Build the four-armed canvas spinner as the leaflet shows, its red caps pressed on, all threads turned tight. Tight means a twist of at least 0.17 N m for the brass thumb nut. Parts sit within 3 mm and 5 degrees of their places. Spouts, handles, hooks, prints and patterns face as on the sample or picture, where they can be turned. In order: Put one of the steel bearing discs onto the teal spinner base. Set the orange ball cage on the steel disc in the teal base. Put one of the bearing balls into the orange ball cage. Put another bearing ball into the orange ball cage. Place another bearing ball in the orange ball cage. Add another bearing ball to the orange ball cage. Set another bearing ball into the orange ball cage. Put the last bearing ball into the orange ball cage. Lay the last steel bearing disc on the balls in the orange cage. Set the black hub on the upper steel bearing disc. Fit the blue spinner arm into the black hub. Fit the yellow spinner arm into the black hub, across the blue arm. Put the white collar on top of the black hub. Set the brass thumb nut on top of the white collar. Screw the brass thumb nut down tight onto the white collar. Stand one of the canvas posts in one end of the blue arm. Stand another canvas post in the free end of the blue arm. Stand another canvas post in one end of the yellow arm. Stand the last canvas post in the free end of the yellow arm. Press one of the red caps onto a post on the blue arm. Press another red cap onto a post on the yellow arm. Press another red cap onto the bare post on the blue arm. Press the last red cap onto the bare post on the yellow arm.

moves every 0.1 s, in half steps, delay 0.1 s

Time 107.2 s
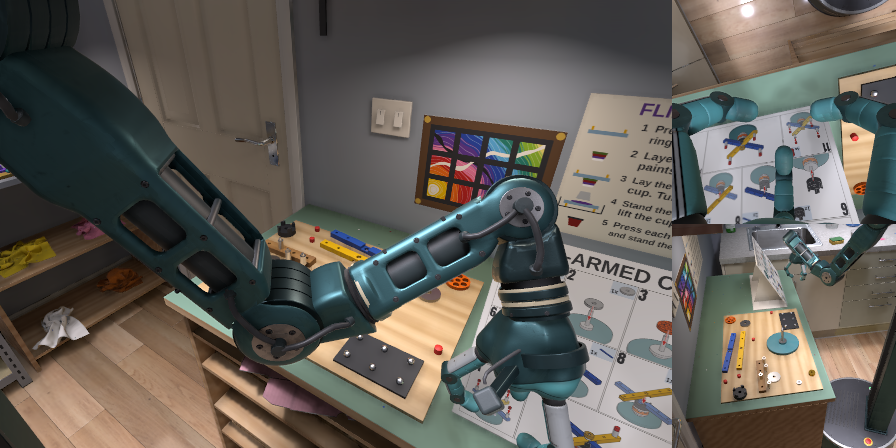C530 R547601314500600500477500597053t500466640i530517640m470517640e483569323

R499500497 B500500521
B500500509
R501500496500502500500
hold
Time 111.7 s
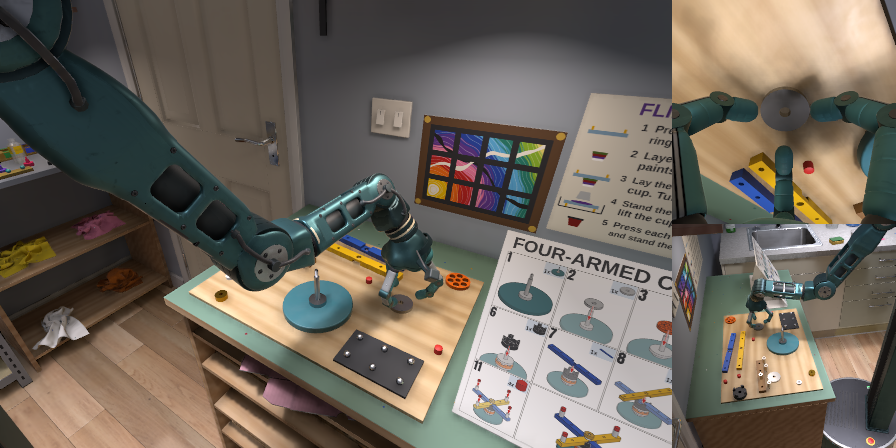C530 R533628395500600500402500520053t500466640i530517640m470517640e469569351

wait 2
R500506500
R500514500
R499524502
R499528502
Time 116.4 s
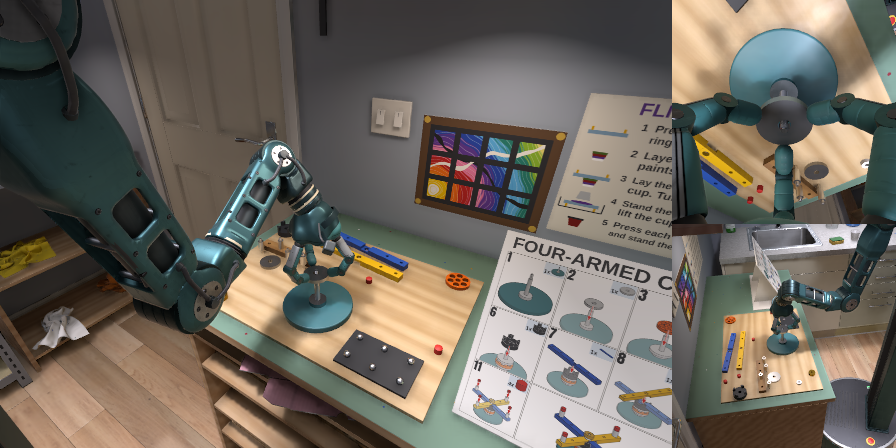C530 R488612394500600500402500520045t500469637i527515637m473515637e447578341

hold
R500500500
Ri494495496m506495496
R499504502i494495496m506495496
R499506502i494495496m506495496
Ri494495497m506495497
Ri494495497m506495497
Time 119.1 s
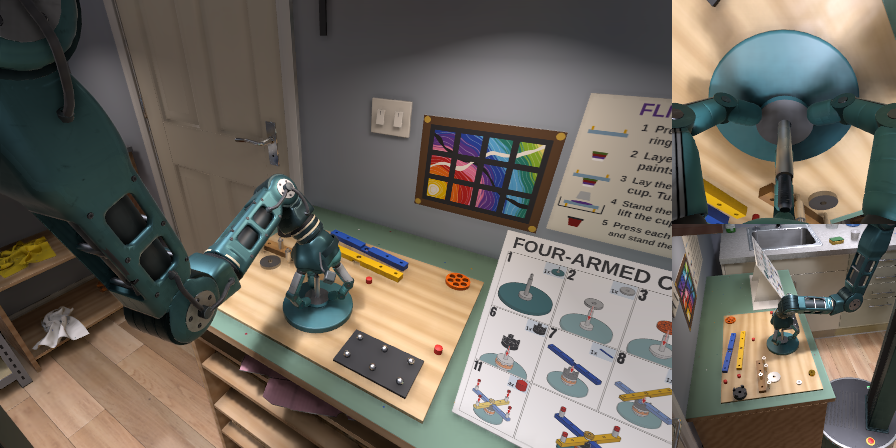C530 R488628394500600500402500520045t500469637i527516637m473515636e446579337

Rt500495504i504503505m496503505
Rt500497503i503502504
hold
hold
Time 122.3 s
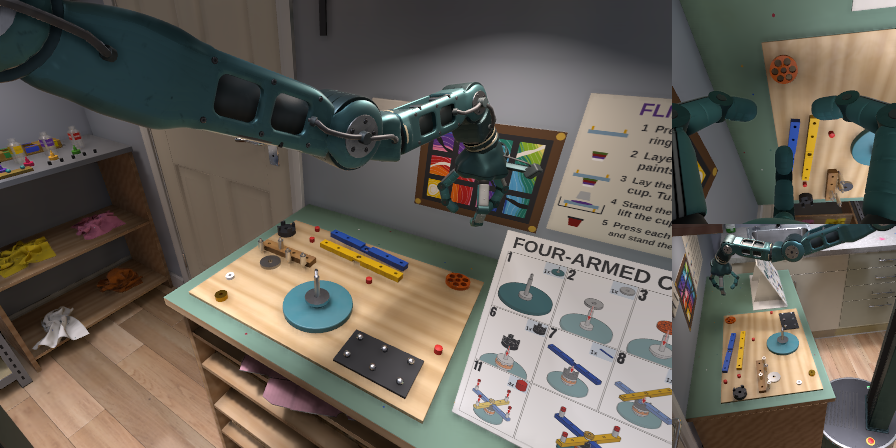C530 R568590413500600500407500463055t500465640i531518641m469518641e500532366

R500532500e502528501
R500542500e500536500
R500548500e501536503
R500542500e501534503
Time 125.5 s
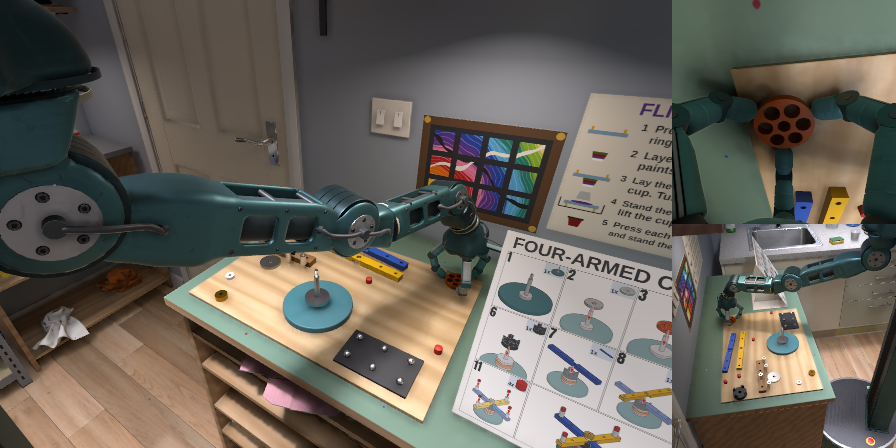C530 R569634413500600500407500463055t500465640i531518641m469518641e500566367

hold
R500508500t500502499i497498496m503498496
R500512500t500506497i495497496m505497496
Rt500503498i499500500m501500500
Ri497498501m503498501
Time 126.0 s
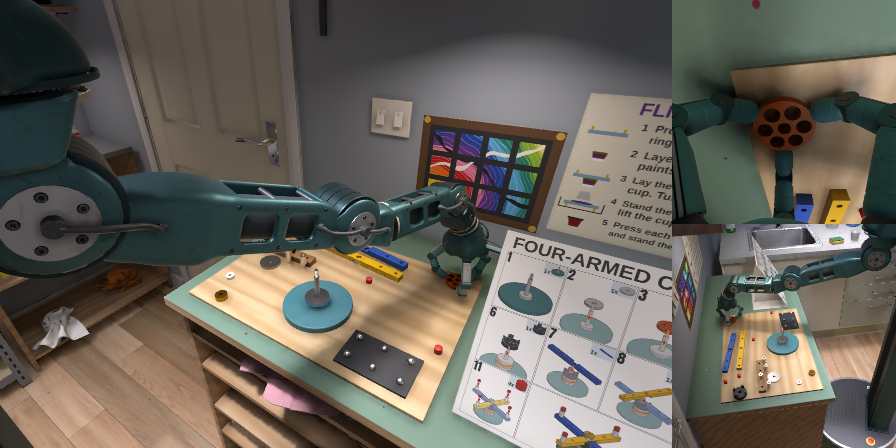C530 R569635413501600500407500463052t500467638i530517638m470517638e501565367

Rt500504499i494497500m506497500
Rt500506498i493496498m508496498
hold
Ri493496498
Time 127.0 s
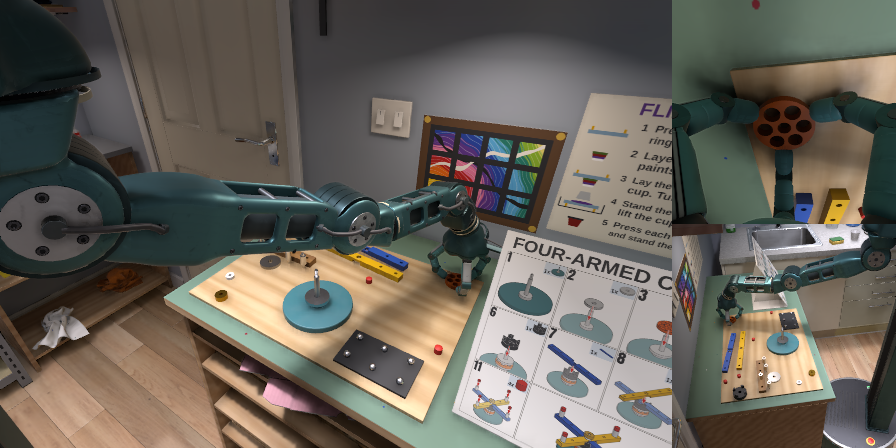C530 R569635413500600499407500463051t500467638i529517639m471517639e501565367

R500498500
R500492500e501494498
R500482500e501482498
R500470500e501470498
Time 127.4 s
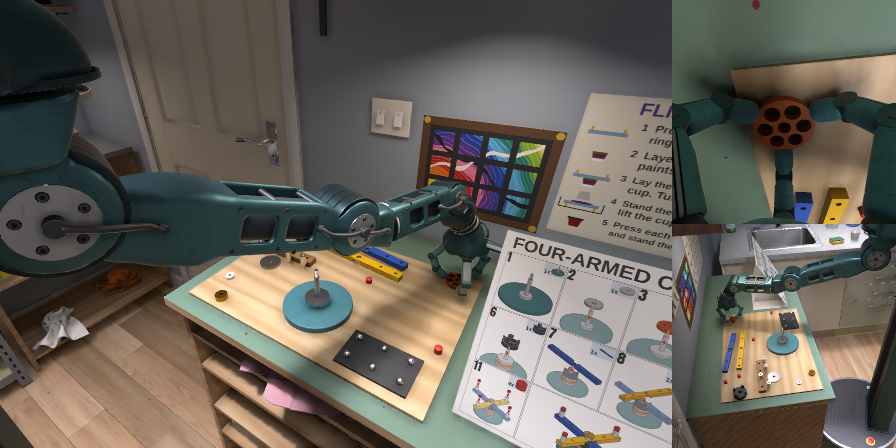C530 R569634413500600499407500463051t500467638i529517640m471517639e501565367

R500458500e501462498
R500448500e501462498
R498448499e499464497
R498452499e499460497
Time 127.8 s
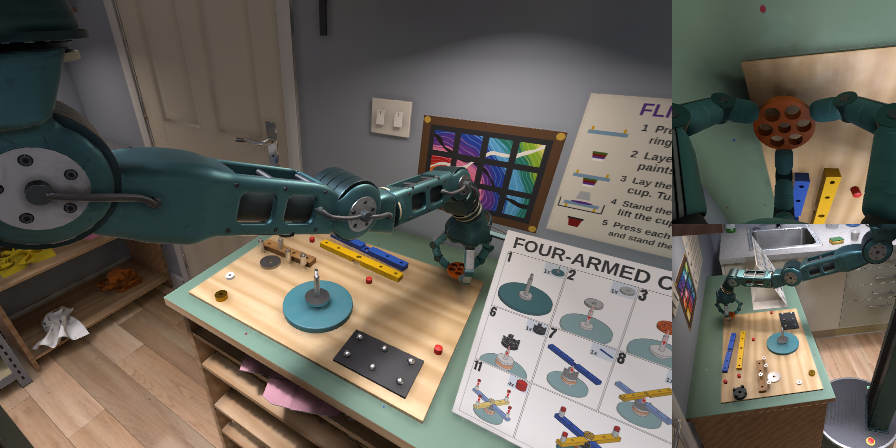C530 R569625413500600500407500463051t500467638i529517640m471517639e500558367

R500456500e501454498
R500454500e503454499
R500454500e503454499
R500458500e503454499
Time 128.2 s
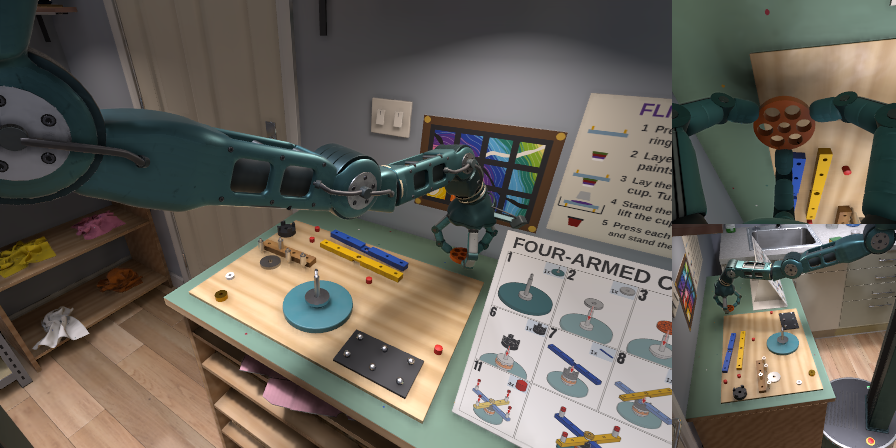C530 R569616413500600500407500463051t500467638i529517640m471517639e500549367

R500456500e501456498
R500454500e501458498
R498460499e501458498
R498458499e501456498
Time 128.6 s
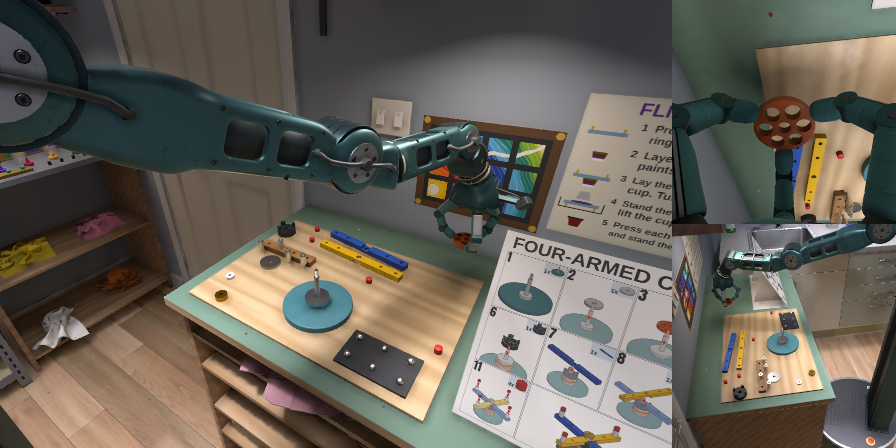C530 R569605413500600500407500463051t500467638i529517640m471517639e500539367

R500456500e503454499
R500458500e502452501
R500468500e504448501
R500480500e504462501
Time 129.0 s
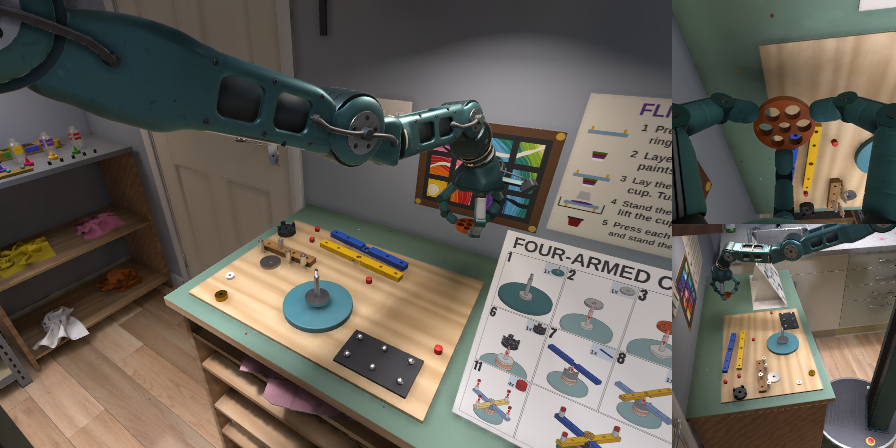C530 R569596413500600500407500463051t500467638i529517640m471517639e500530367

R500492500
hold
hold
hold
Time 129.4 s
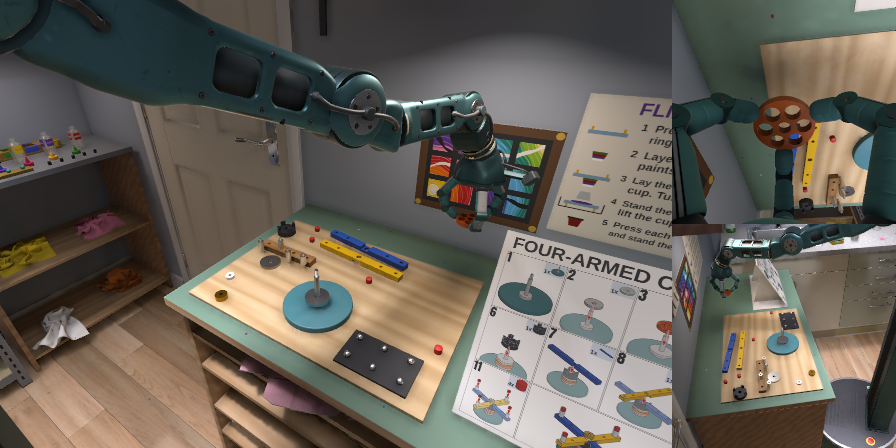C530 R569594413500600500407500463051t500467638i529517640m471517639e500525367

R498498499
R487500496502502501500
R469504492501506503500
R447508489499510502500
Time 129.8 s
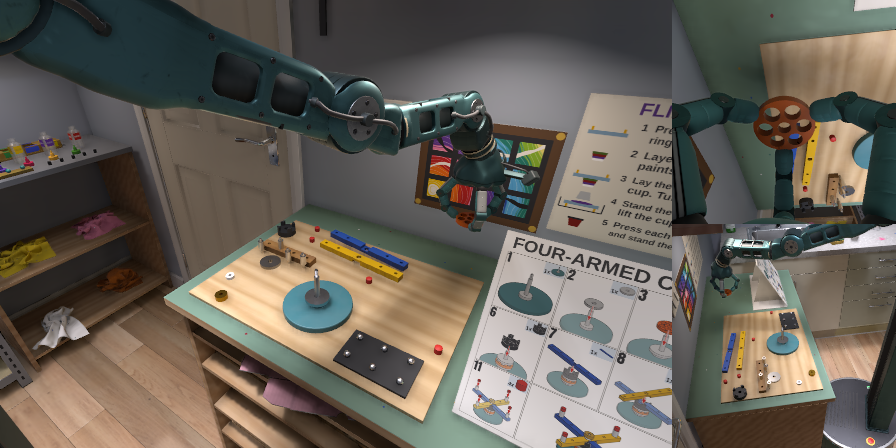C530 R568593413500600500407500463051t500467638i529517640m471517639e499528366

R429508485500514500500
R413512482500516500500
R403514480500518500500
R398516477498520499500
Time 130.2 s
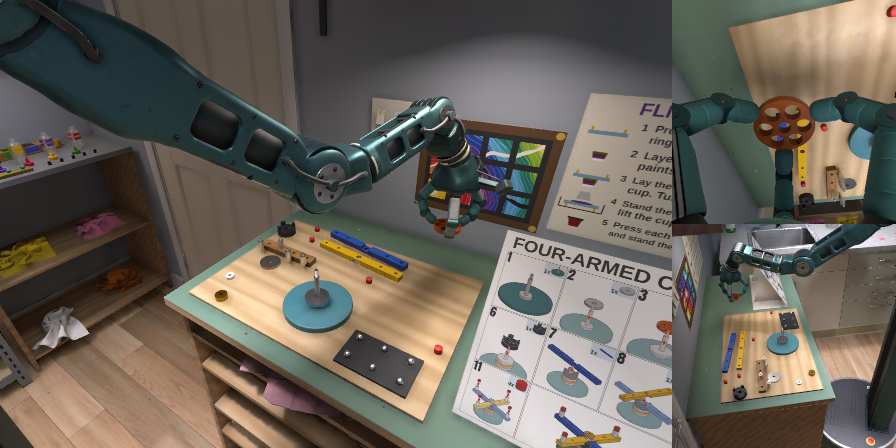C530 R553596409500600501404500473051t500467638i529517640m471517639e487548361

R396516476497522501500
R396516478499522502500
R396516478499520502500
R396518478499520502500
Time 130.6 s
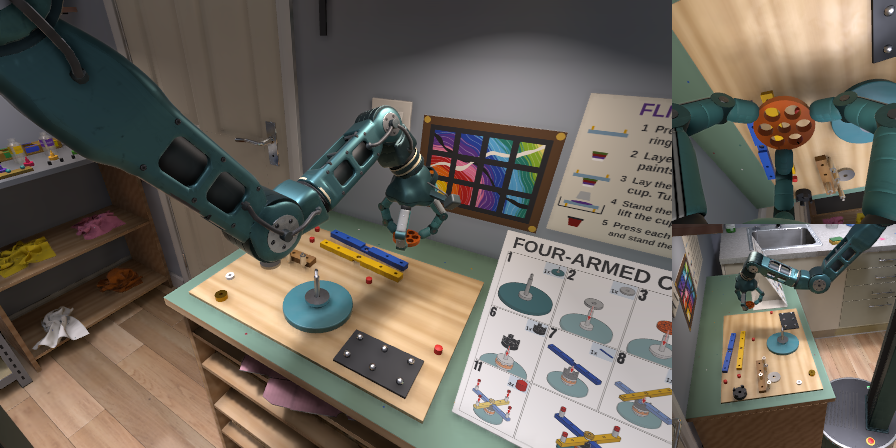C530 R531599404500600501401500488051t500467638i529517640m471517639e471562355

R398518478499522502500i492495497
R398516478497522501500
R395516480497520501500
R401516480499520502500
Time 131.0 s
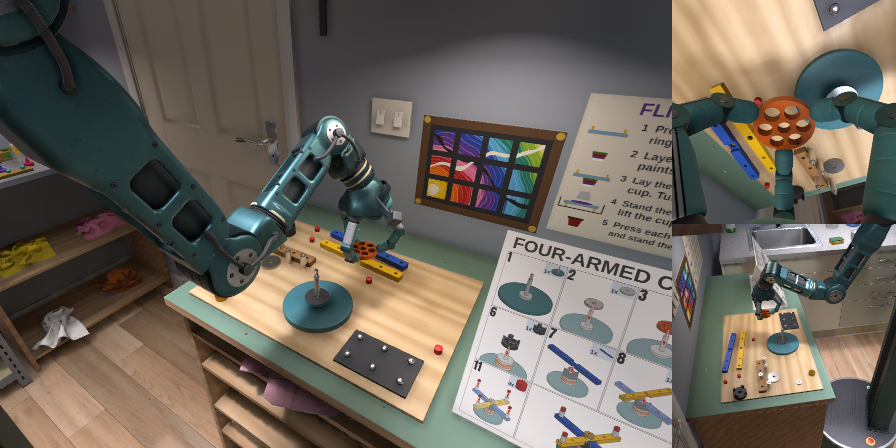C530 R512602399500600501400500502050t500467638i529517640m471517639e457570348

R411516481499518502500
R435512487499514502500
R458510492500508500500
R482508498500504500500
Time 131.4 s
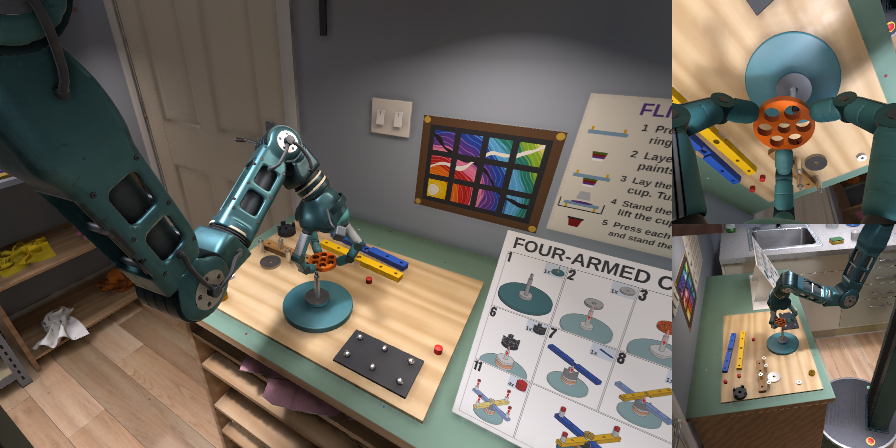C530 R490606394500600500401500517050t500467638i529517640m471517639e448574341

hold
R500500500499500502500
hold
hold
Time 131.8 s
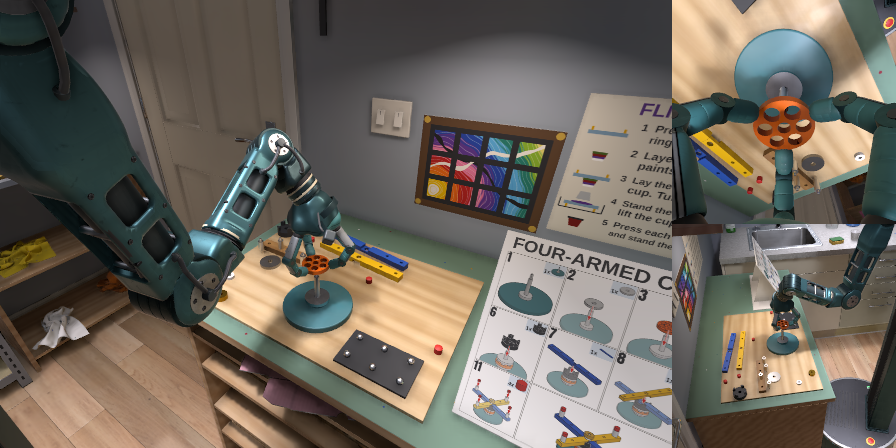C530 R488607394500600500402500518050t500467638i529517640m471517639e447574340

R502502501
R501508503500496500500
R499518502
R500526500
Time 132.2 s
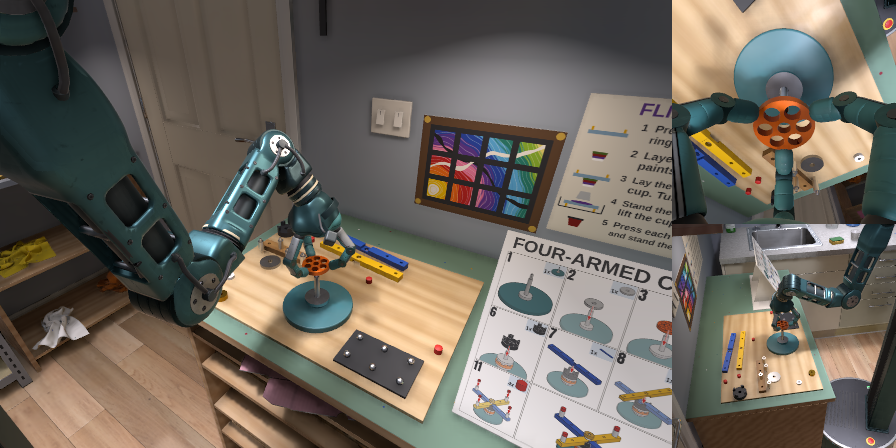C530 R488608394500600500401500517050t500467638i529517640m471517639e447574340

R500528500
R500526500
R498518499
hold
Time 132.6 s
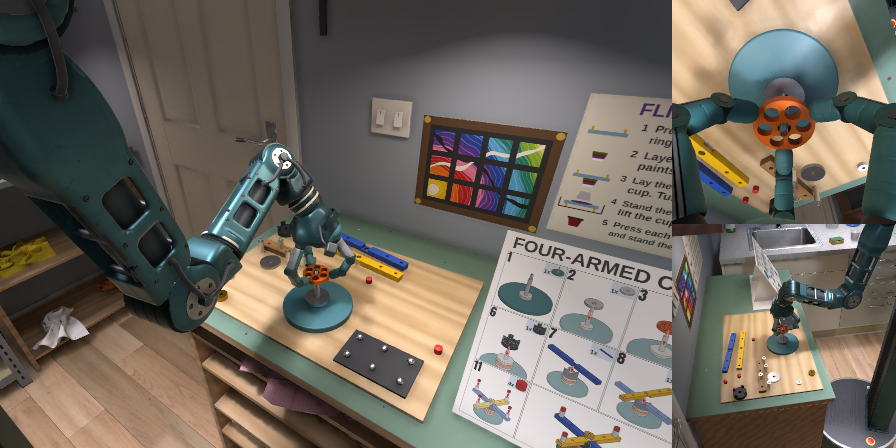C530 R488614394500600500401499516050t500467638i529517640m471517639e446575339

hold
R501510498
R501520498
R500534500
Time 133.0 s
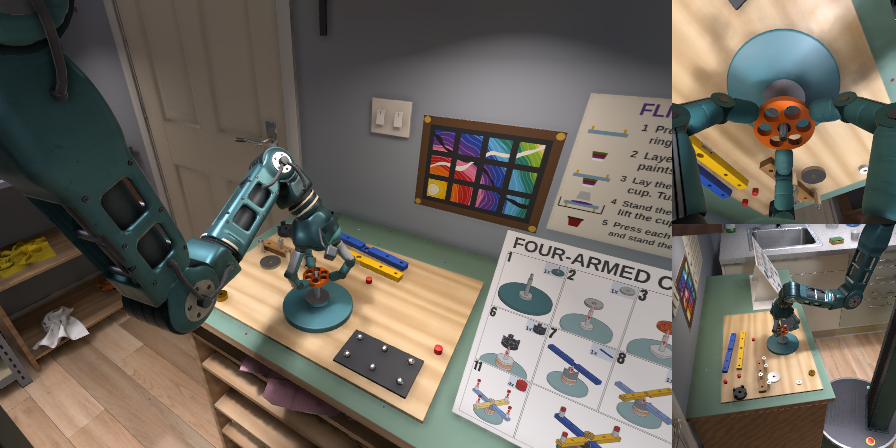C530 R488615394500600500401500516050t500467638i529517640m471517639e446575338

R500544500
R500542500
R500532500
R500522500
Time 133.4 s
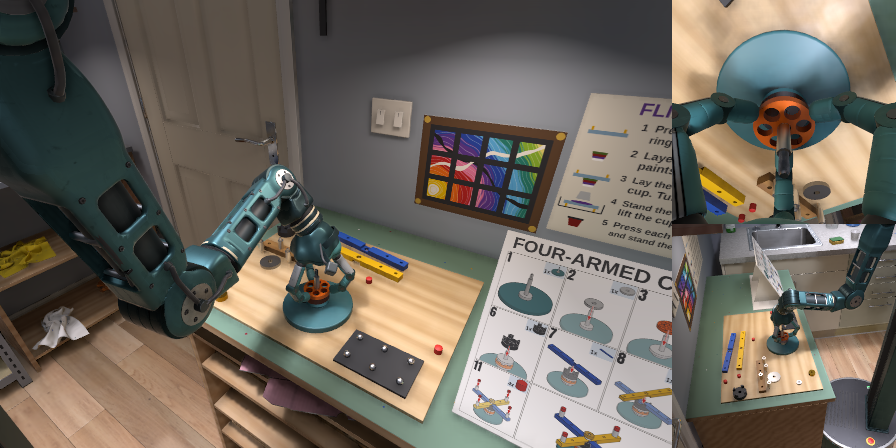C530 R488624394499600500401499516050t500467638i529517640m471517639e445575337

R500516500
hold
Rt500505499
hold
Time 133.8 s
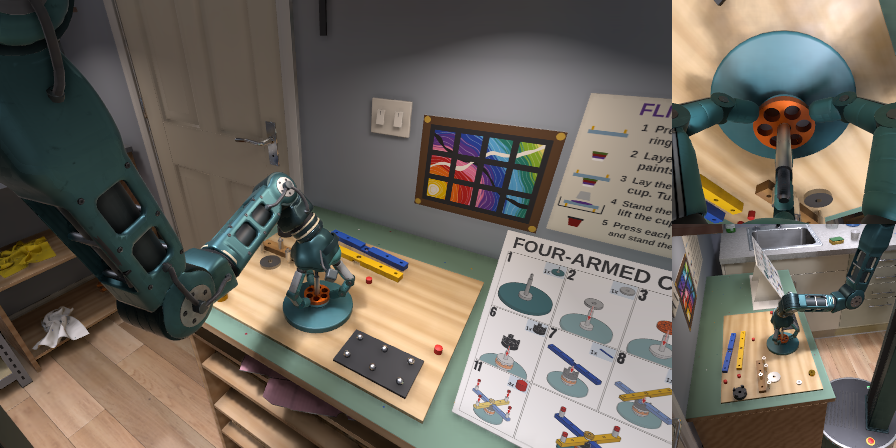C530 R488627394500600500401499516050t500467638i529517640m471517639e445576336

hold
R500498500t500502499i496498498m504498499
R500496500t500500499i499500500m501500500
R500494500t500499501i501500502m499500502
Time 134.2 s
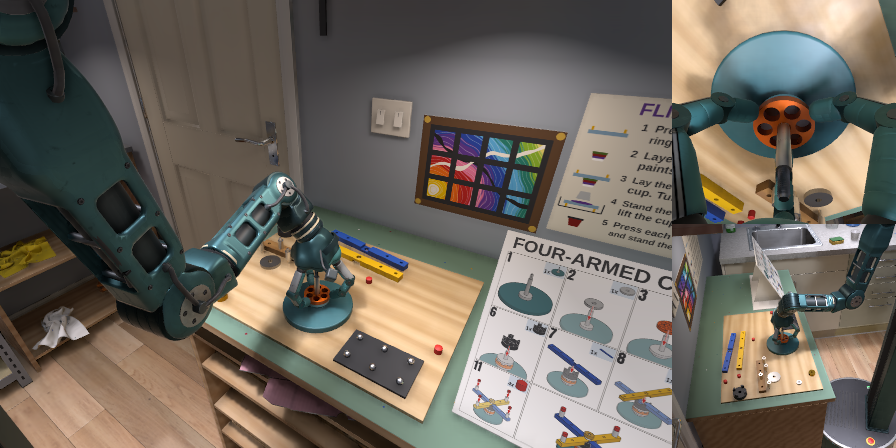C530 R488626394500600500401500517051t500466639i529517640m471517640e445576336

Ri501501503m499501503
Rt500499502i501501503m499501503
R500496500
R500488500t500500501
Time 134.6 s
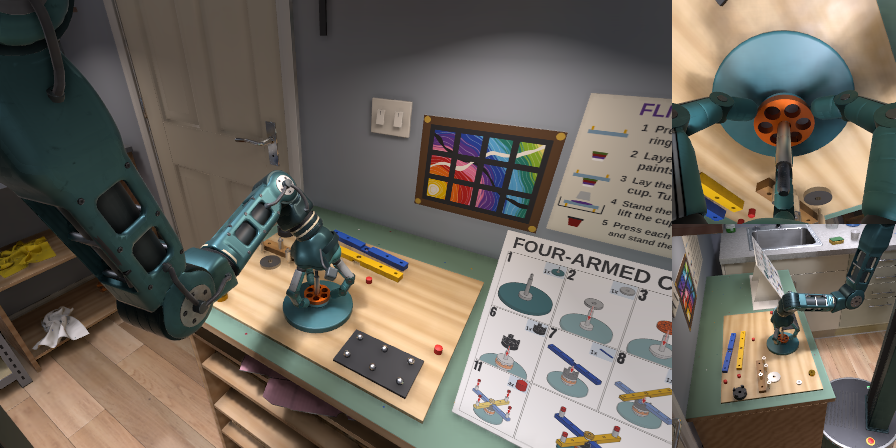C530 R488626394500600500401500517055t500465641i531518643m469518643e445576336

R500478500t500499502
R500462500
R500452500t500498502i501500500m499500500
R500458500t500499501
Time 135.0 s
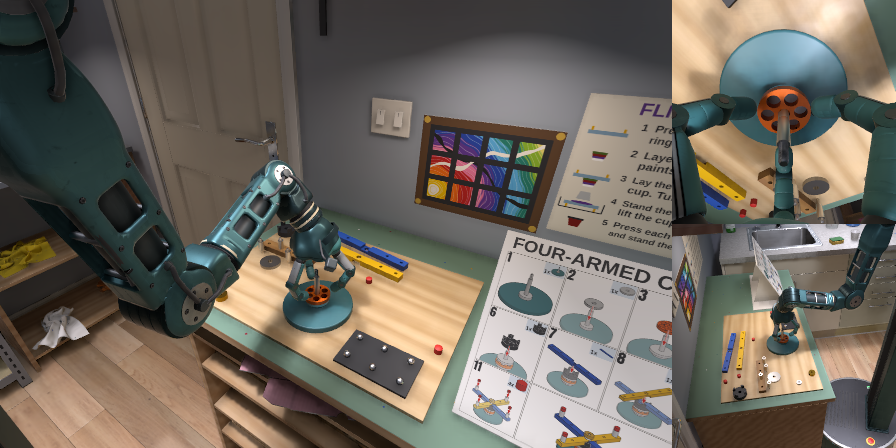C530 R488621394500600500401500517056t500464643i531518644m468518643e445575337

R500470500t500499500
R500484500
hold
hold
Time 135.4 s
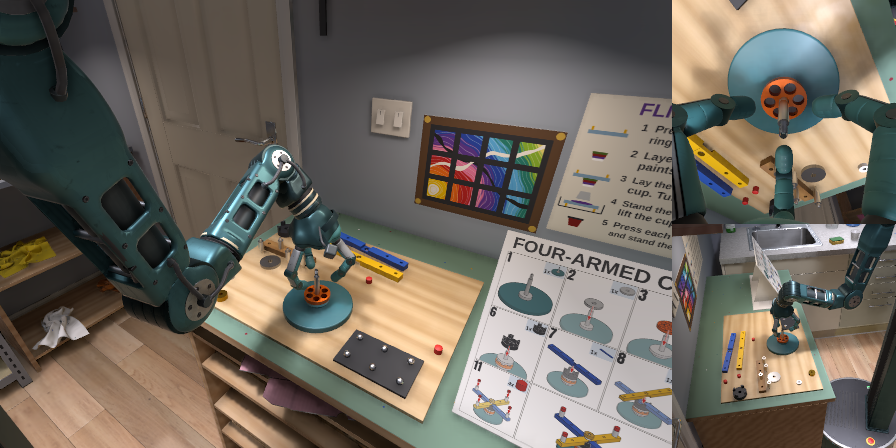C530 R488614394500600500401500516058t500463643i532518644m468519643e446575338

R500486500t500502497i498499496m502499496
R503472499498500499500t500509493i493496493m507496493
R511464491498504499500t500512494i490494494m510494494
R522468478500510500500i491495497m509495497
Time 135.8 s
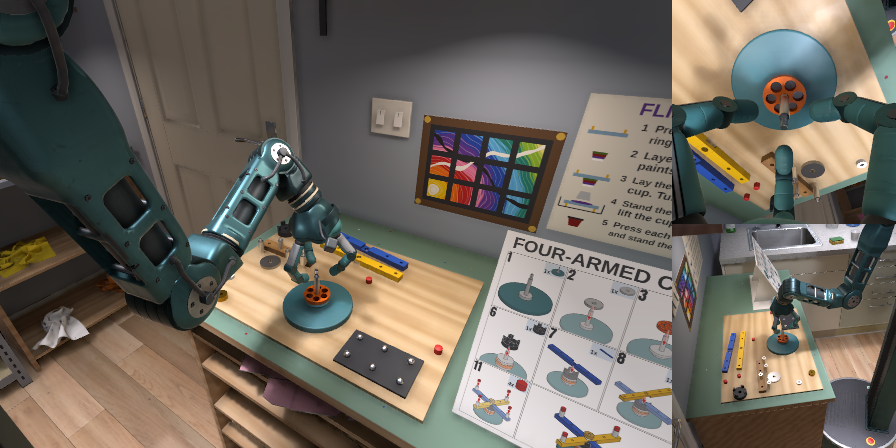C530 R488610394500600500401500517047t500469638i527516638m472516638e446575339

R542484461500516500500m509495499
R561504444500522500500t500502500i495497500m505497500
R570522437500526500500t500502500i495497500m505497500
R570534435500528500500t500504500
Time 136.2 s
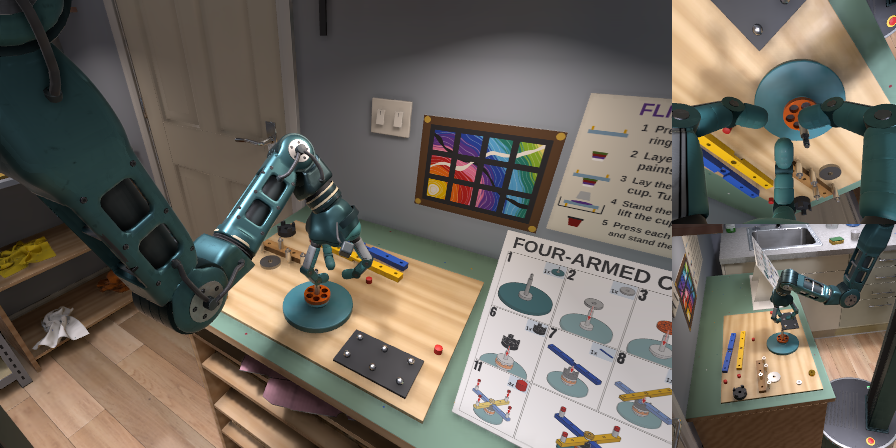C530 R499608385500600500405500530029t500475637i519511637m482511637e449575338

R570540435498528499500t500503499i498499498m502499498
R570540435498526499500t500508496i492495494m509495494
R570538435499526497500t500503500i499500500m500500501
R570538435501526498500t500502499i495497498m504498498
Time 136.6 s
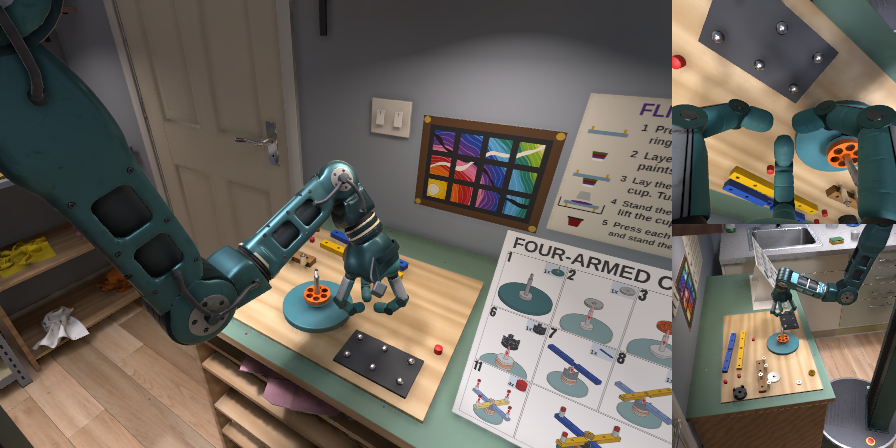C530 R512615373499600500411499546019t500480635i515509635m486508634e453575335

R565540439501526498500t500499502i503502503m496502503
R557540449499522497500
R542532463498516499500
R527520477498510499500
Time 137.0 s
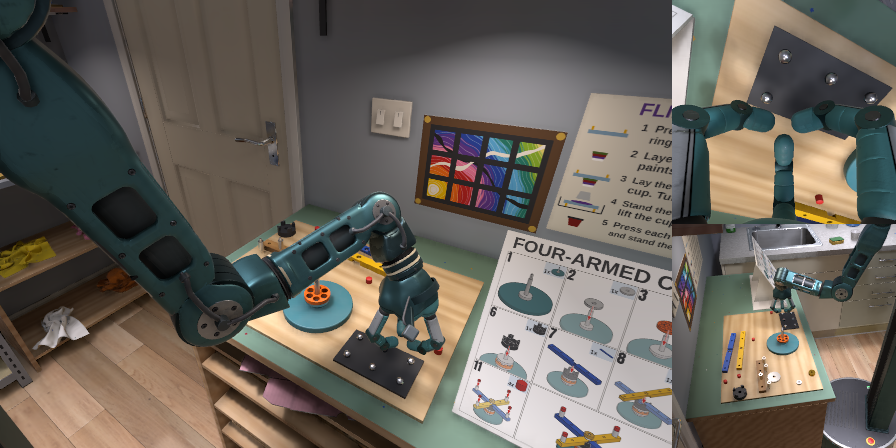C530 R526624360499600500422499562018t500482636i514508636m486508636e459574333

R513508487501506498500
R501502496501502498500
R498500499
hold
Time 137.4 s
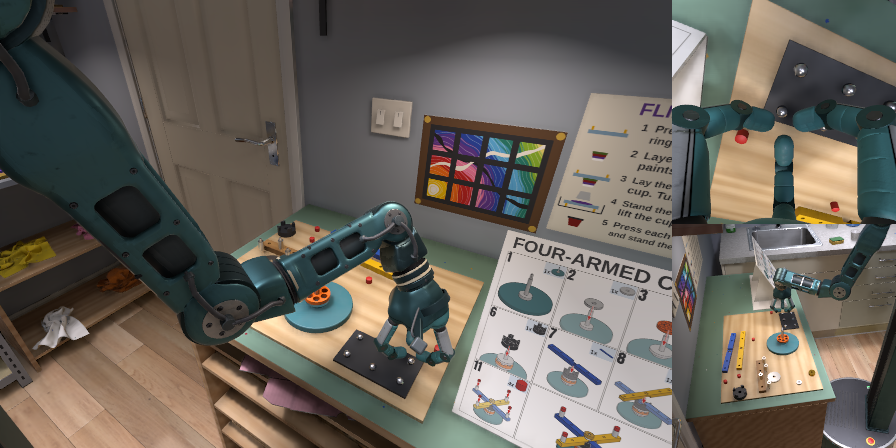C530 R530627357500600500425500566020t500482636i516509636m484509637e461573333

hold
R502508501
R503516499
R501524498
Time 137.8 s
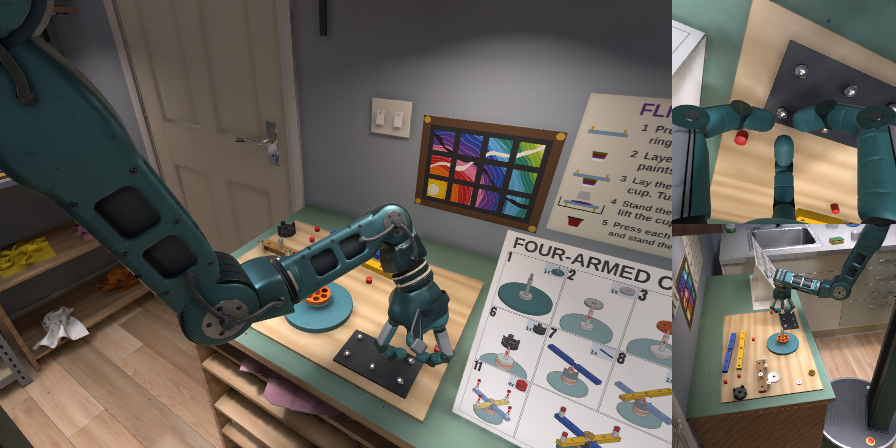C530 R530628357500600500425500566020t500482636i516509636m484509637e461573333

R501528498
R501524498
R500516500
R500508500
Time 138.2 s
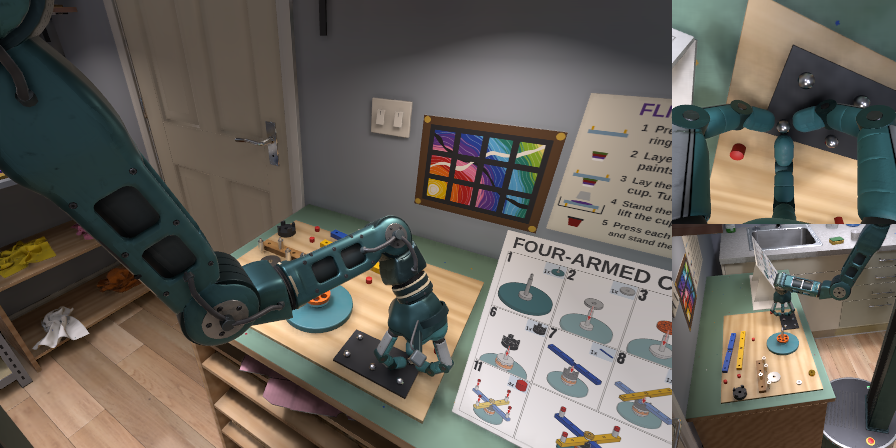C530 R530633356500600500425500566020t500482636i516509636m484509637e461573333

hold
hold
R500500500t500503500i498499500m503498500
Rt500505500i496497500m505497500
Rt500505500
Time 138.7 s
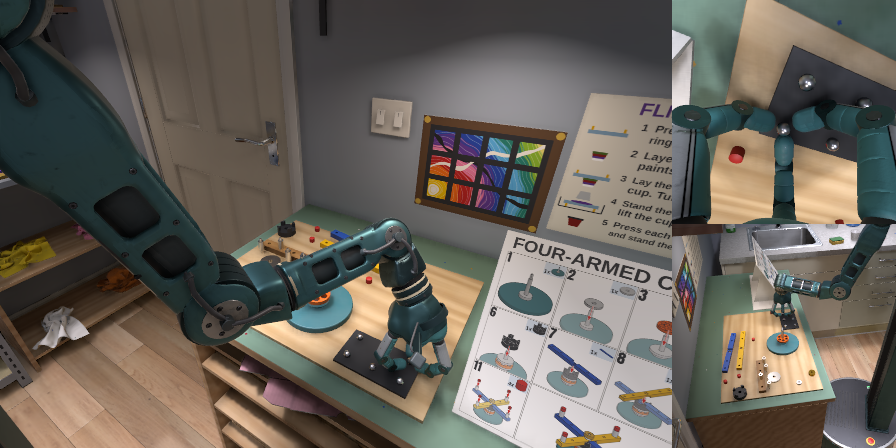C530 R530634356500600500425500566019t500482636i515509637m485509637e461573333

Rt500504500i496497500m505497500
Rt500504500i496497500m500500499
Rt500499500i498499500
Rt500501498i498499497m504498497
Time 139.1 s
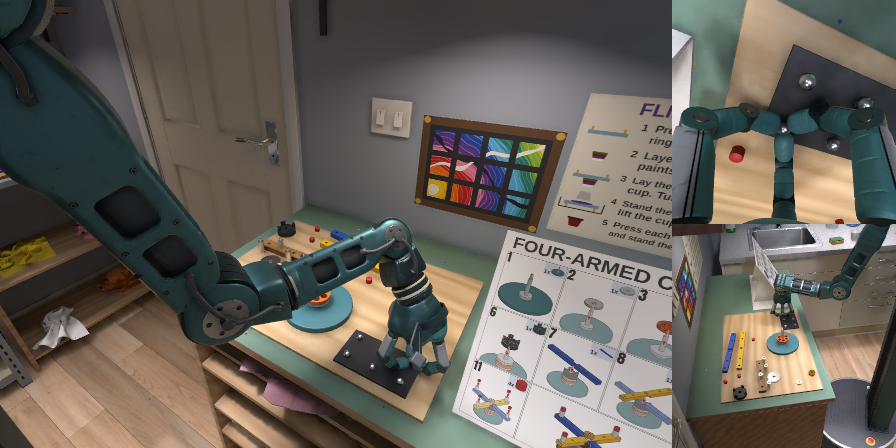C530 R530634356500600500425500566010t500487637i511506637m488507637e461573333

Ri497499497m505497497
Rm505497498
R500498500t500502499
R500494500
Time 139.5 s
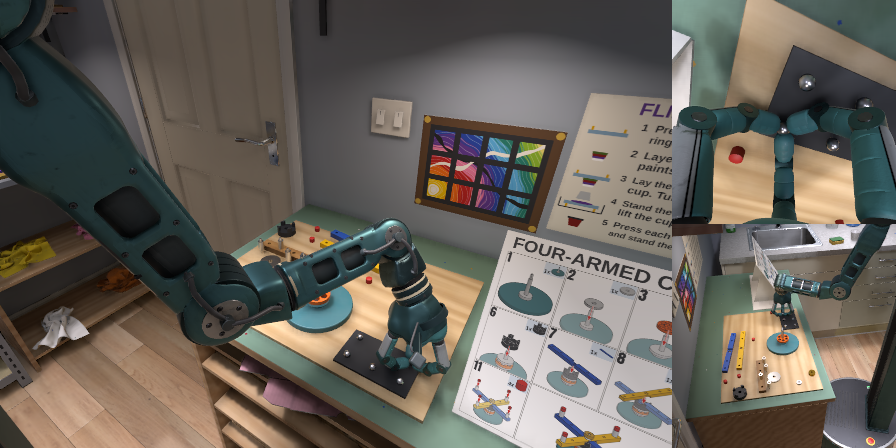C530 R530634356500600500425500566009t500487636i511506636m489506636e461573333

R499488502m503498498
R494480504
R482474517500498500500
R466470533
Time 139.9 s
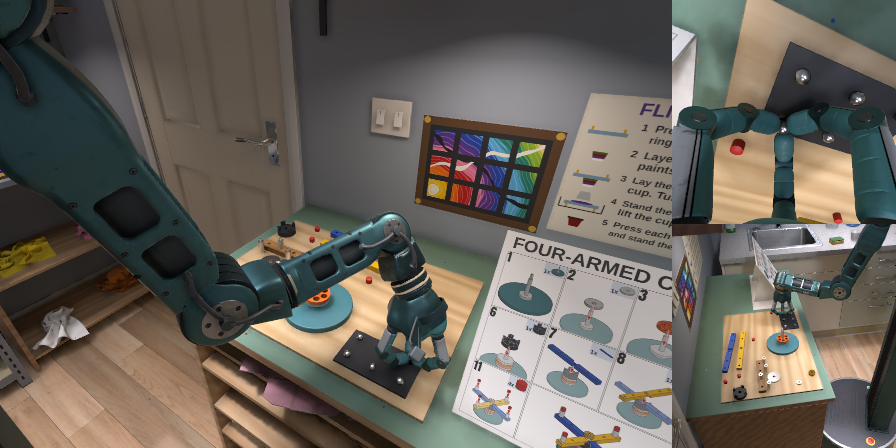C530 R530631357500600500425500566009t500487636i511506636m489506637e461573333

R447470550500496500500
R435472561500494500500
R429480567500494500500m503498498
R426486570499494502500i497498498m504497498
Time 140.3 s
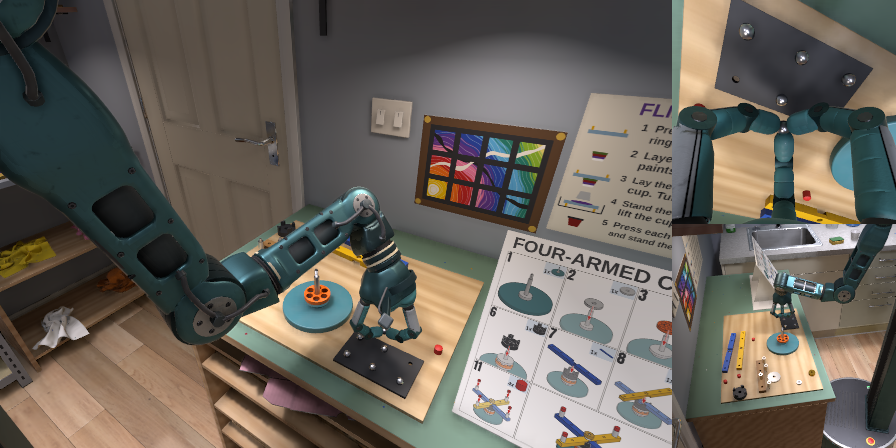C530 R518625368501600500422501563009t500487636i511506636m489506637e456574334

R426490570499494502500t500503498m504497497
R428490571501494503500m504497497
R432490566502494501500m504497497
R439492558500494500500m504497497
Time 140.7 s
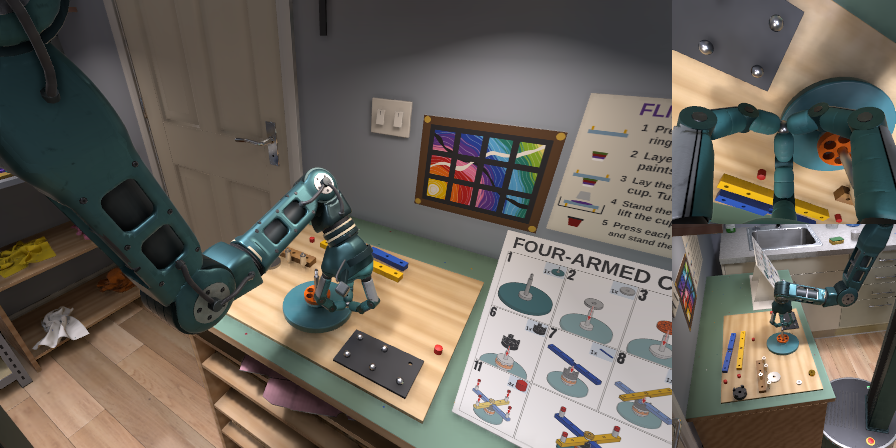C530 R501622383500600500420500560008t500487636i510506636m489506637e452574338

R454494544499494502500
R472496528m503497498
R487498513t500502499i498498498m502498498
R497500503502500501500i498498499m502498498
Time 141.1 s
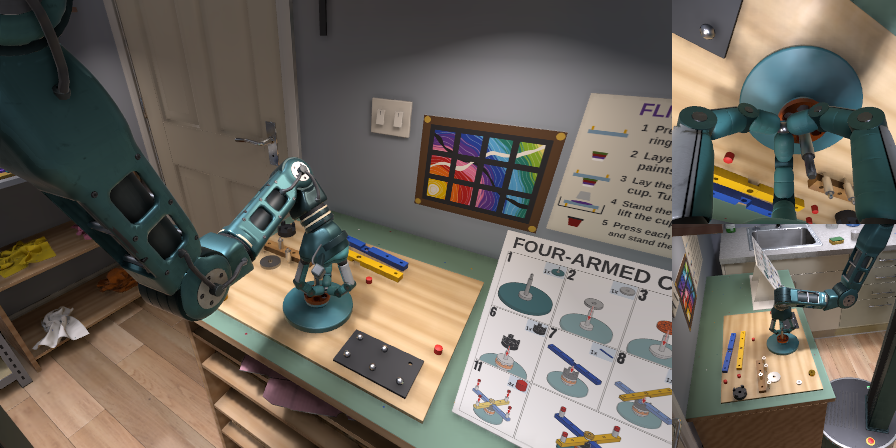C530 R492621391500600499418501557008t500487636i510506636m489506637e449574342

Rm503497498
Rm503497498
hold
R497508501500496500500
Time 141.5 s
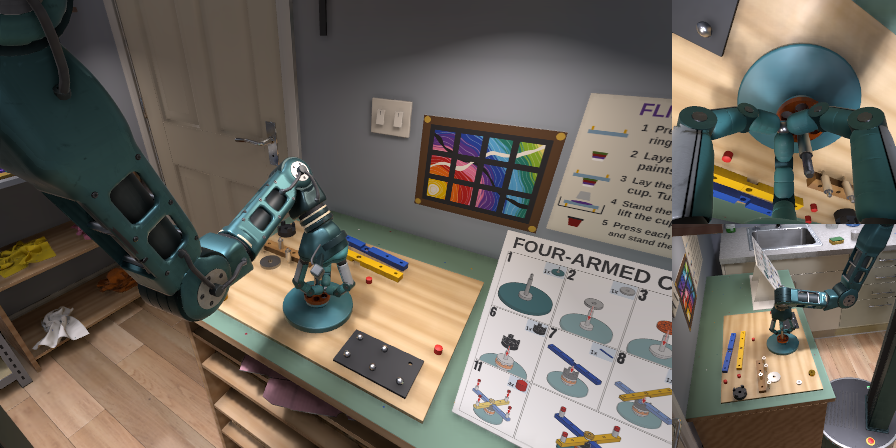C530 R492621391500600500418500557009t500487636i511506636m489506637e449574342

R495516503500494500500
R495518503
R497516501
hold
